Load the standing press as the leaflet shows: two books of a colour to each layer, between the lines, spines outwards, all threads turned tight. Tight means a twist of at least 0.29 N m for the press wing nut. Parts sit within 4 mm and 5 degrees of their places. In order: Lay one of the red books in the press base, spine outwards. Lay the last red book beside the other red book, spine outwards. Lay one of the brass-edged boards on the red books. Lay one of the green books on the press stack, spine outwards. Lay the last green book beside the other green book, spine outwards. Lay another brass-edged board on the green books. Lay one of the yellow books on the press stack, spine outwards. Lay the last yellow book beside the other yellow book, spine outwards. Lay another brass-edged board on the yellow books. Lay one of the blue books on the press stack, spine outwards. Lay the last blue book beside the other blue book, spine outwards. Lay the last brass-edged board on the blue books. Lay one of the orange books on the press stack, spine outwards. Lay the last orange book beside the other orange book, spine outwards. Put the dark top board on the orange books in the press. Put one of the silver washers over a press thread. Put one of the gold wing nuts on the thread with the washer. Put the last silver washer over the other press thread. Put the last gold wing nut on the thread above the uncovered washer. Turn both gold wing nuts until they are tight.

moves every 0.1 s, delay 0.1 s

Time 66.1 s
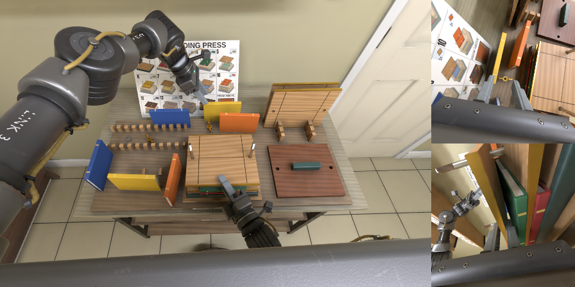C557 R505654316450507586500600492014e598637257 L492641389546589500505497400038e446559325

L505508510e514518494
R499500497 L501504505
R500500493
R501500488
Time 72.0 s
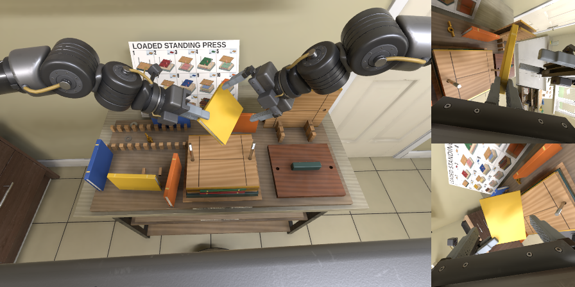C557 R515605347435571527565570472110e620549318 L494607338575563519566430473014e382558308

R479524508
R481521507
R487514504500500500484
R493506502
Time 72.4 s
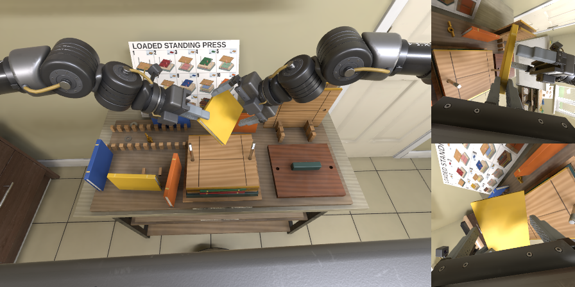C557 R508613350435571527565571472110e614554321 L494607338575563519566430473014e382558308

R498502501
R500501500
hold
hold
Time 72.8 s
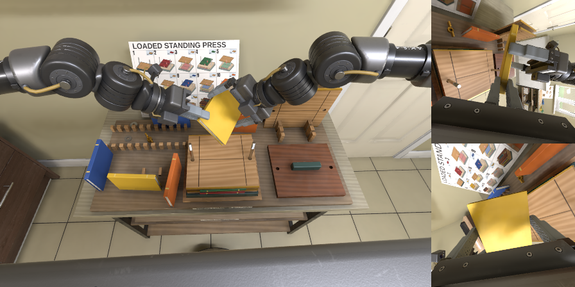C557 R506615351435570527565571472105e612556323 L494607338575563519566430473014e382558308

hold
hold
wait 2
L500499500500500500520
L499499500
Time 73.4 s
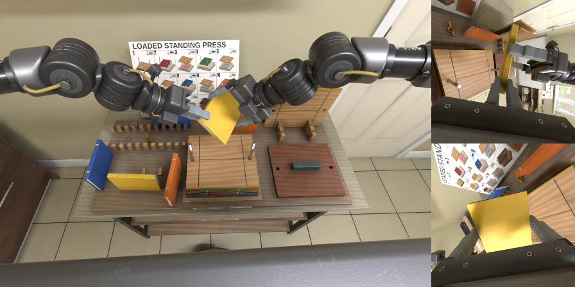C557 R506615351435571527565571472105e612556323 L494607338575563519566430473014e382558308

hold
hold
L500500499
hold
R501500500 L497498499
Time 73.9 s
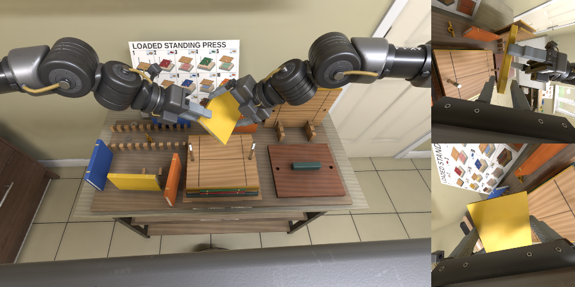C557 R506615351435571527565571472105e612556323 L494607338575563519566430473034e382558308

R503502500499501500500 L494496498
R504506501497504499500 L487495496502503501500
R505509502495507497500 L480497493504506502500
R505513502492512495500e485492507 L473503490507511504500
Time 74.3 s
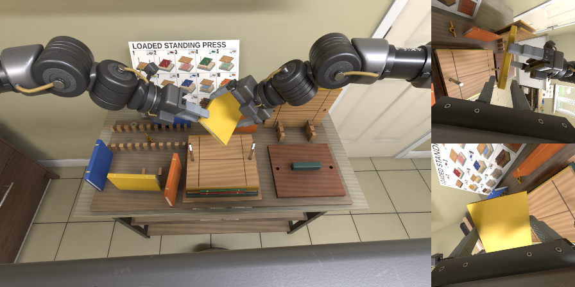C557 R507616351436571527565570469105e612556322 L491606337575563518566430471034e379557306

R504516503490516492500 L467511487509515506504
R502520504487520491500 L464519485512520507500
R501524505486522490500 L462526484514523509500
R500529506486522489500 L463529484515524509500e484499484
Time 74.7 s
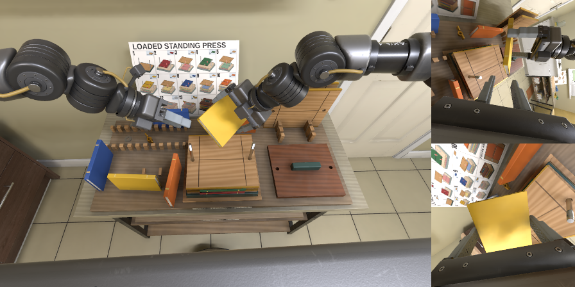C557 R509625353452583529560555443105e601553328 L477611331573568510561442446038e369556298

R498532507486522489500 L463529484515524510500e487496487
R498534506485523489500 L463529484515525510500e488498487
R498534504486523489500 L462529484515525510500e489499488
R498529500486523489500 L462529484515524510500e489500487
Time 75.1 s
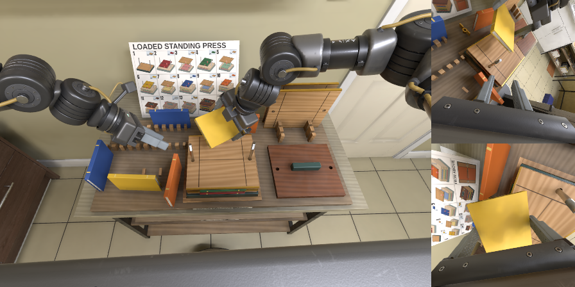C557 R509639355474594522544532416105e582556333 L462624325565576502543465417038e364556292

R498525495486522489500 L462529484515524510500e490500488
R500517489487521490500 L463528485514524509500e490500487
R502512483488520491500e470502501 L465528486514523509500
R503505483490516493500e480493500 L471524489512518508500
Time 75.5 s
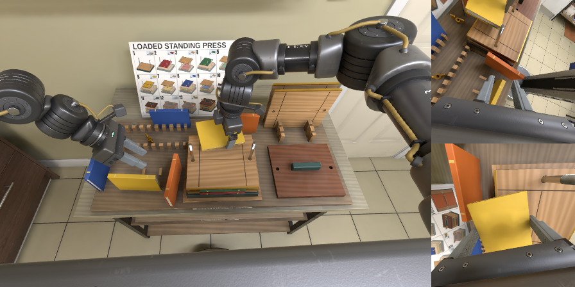C557 R508648352494599508519509402105e567559334 L446636318554584498515488402038e360556286

R503502485493512495500e486489500 L478520491509514506500
R502501491496507498500e491490501 L487514495505509504500
R501502495498503499500e495492500 L494509497503505503500
Re498498500 L498504499
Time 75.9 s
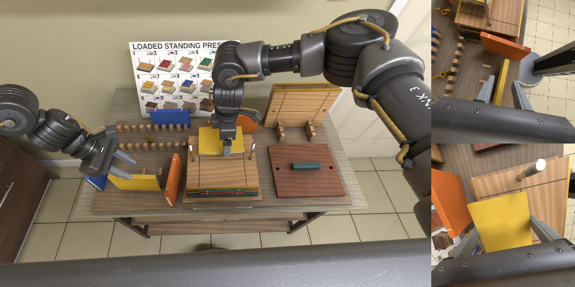C557 R509649348500600501504500400105e562556334 L439643315548588498499499400038e359557284

hold
hold
R500499500
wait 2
R500508502 L501505500
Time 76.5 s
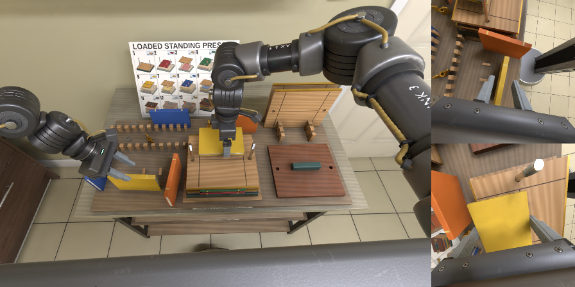C557 R509650347501600500504500400105e562555334 L438644315546589499497500400038e359558284

R499517504500500501500 L501510500
R499520503 L500519500
R500515502501500501510 L500524500500500499500
R500509500 L500522499
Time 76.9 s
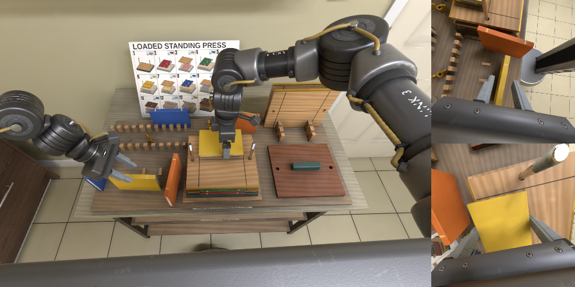C557 R509655349500600500504500400105e561559334 L438648315546589499497500400038e359560285

L500515499500499500469
R500500500500500500500 L500507500
L501503499
R501496500
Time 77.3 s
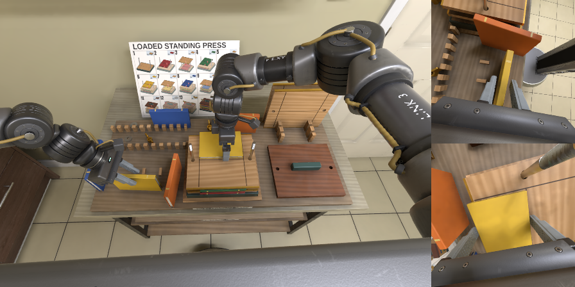C557 R509658349500600500504500400110e561561334 L438655315547588499498500400015e360564285

R501492500
R500488500 L500501500
R501486501
R505480504500500501500
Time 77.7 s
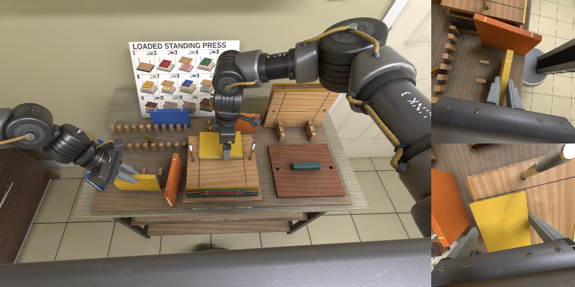C557 R509654349500600500504500400110e562558334 L438655315547588499498500400014e360564285

R511473508500500503500 L500500500
R520465515501500506500 L500497500
R528461520501499508460e546472498 L500492500
R537460525501499509460 L501482500
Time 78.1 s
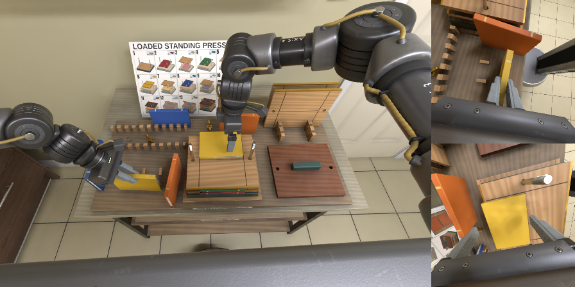C557 R515642353494600501504501400110e575549334 L438654315547588499498500400014e360564285

R542461526501499511460 L501473500
R545464527500500511460 L501465500
R547468528500500511460 L501460500
R549472528500500511460 L501458500501501499500e495475497
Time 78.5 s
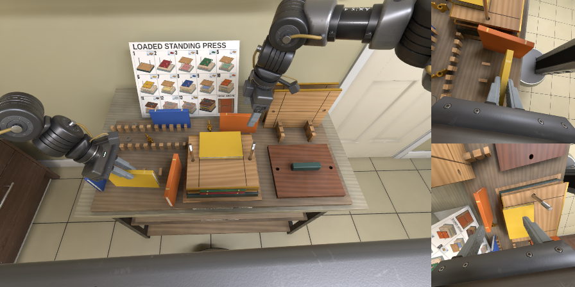C557 R529629363481598502505503400075e592543331 L438645315547588499498500400014e358559284

R551477527500500510460 L502460499502501498500
R554482526499500510473 L506465497505502497500
R555488524499500510500 L510474495509504494500
R555495522498500509500e517499491 L515485493514506491500
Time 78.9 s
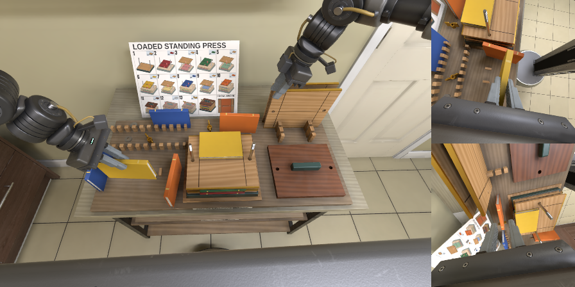C557 R553618376465594501505502400019e611540323 L440628314549587503496505400014e355550279

R552500520498500508500e508499496 L519494490518507488500
R544504516498500506500 L522499488521508486500
R533506512499501505500 L523500487522509484500
R520507506 L524501487523509484500
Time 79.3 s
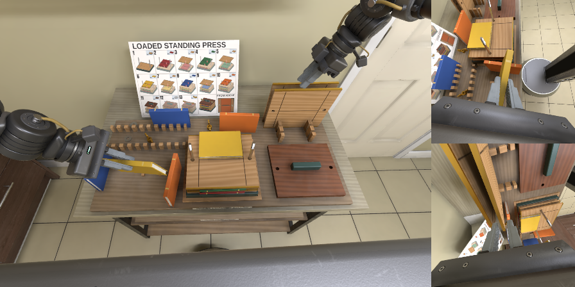C557 R573618383455589498505500400019e611541323 L448625310564575518489532406014e350558268

R511506503 L524501487523508485500
R504503501500500500500 L525502486524506486500
L526503488524503486500
L527504489524498487500e506539490
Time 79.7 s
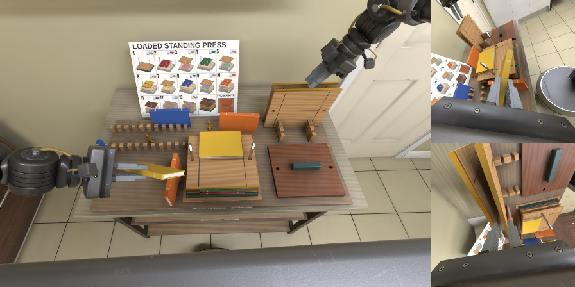C557 R577620385453588498504500400019e611542323 L459625305580552531489563423014e348570260

R500500500 L528505491524494488500
L531507492524490491500
L535511493523488494500
L540514494520486498500
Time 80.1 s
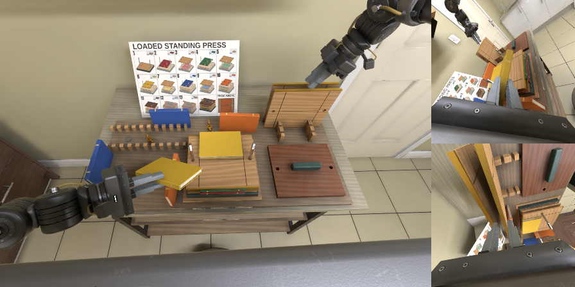C557 R577620385453588498504500400019e611542323 L469627302582528549504584445014e353586258

L545517496518485501500
L549521499517483505500e574585479
L551524503516482508500e584577474
L550527505516482510500e588564471
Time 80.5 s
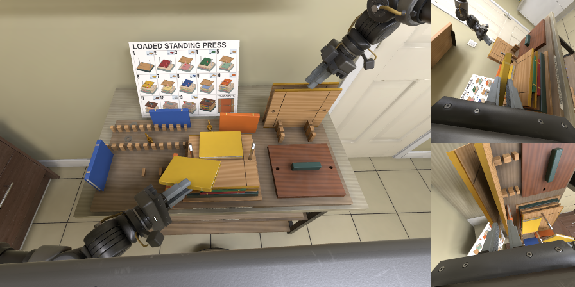C557 R577620385453588498504500400019e611542323 L489635302568512573510596474014e385627251

L545528507515482509500e584548471
L536525506513485507500
L527520505511488506500
L517515503507493504500
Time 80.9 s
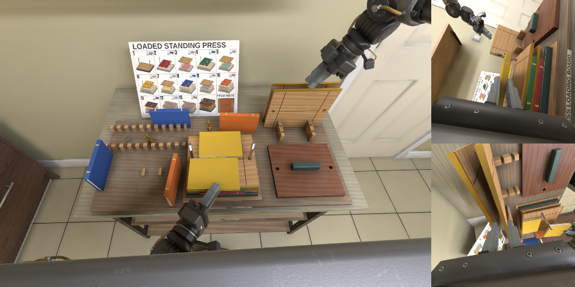C557 R577620385453588498504500400019e611542323 L505645305548503587503600495014e413641241

L509509501503496502500
L503504500
hold
L500500500501500500500
